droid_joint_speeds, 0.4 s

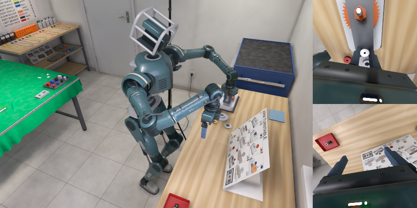R joints 90 44 -64 90 90 -116 46, 487 -252 317, 0 0 -100, 0 100 0, 110. L joints 77 63 -90 100 81 -80 -67, 449 331 86, 0 1 -100, 96 -27 0, 25. Torso joints 412. Base. Camera 669 -992 1037, -42 67 -61, 86 51 -3

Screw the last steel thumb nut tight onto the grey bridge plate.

[0.01, 0.00, 0.00, -0.01, 0.01, -0.01, 0.00, 0.00, 0.06, 0.00, -0.05, 0.01, 0.02, 0.00, -2.20, 0.88, -0.005, 0.000, 0.000, 0.000]
